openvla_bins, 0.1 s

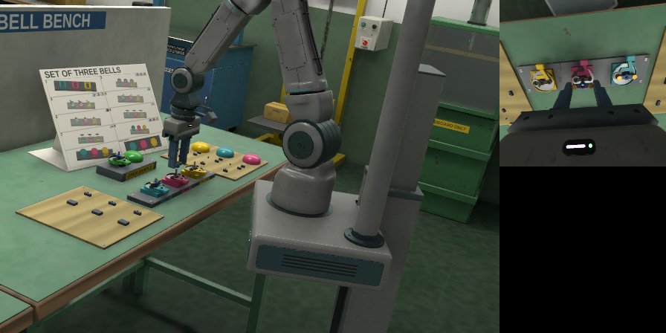R -192 -14 1571, -15 93 32, -44 23 -87, 41. Base. Camera 595, 15 -93 -32

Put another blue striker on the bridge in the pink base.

127 129 129 128 128 128 74 128 128 128
